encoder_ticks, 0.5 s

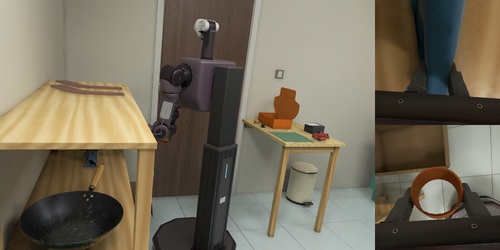R joints 49 30 -84 99 -64 -56 -6, 435 -71 781, 37 -3 -93, -49 -86 -16, 66. L joints 7 -1 51 91 2 -94 -85, 362 508 769, 8 -6 -99, -52 -85 0, 27. Torso joints 766. Base. Camera -1060 1257 1409, 67 -70 -25, -70 -71 9
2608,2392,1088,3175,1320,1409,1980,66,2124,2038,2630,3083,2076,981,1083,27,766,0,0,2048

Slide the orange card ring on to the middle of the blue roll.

2608,2395,1089,3177,1322,1413,1979,64,2121,2038,2626,3110,2074,957,1085,17,766,0,0,2048
